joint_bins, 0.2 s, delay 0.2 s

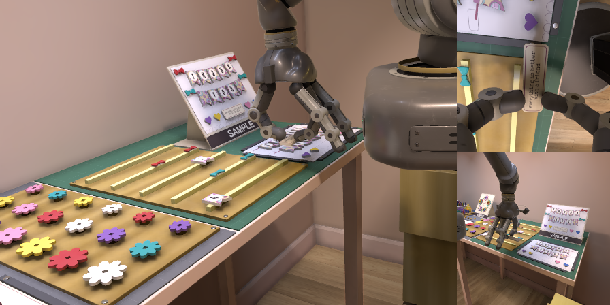R joints -22 26 -61 143 32 39 111, 309 -183 59, -4 1 -100, -96 28 4, 18, tips 0 -22 158, 30 109 169, 0 19 160, -30 108 169. Torso joints 715. Camera 151 700 321, 29 -91 -30, -96 -28 -9

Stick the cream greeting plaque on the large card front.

161 137 136 115 130 136 105 5 128 128 128 128 128 128 128 128 128 128 128 128 128
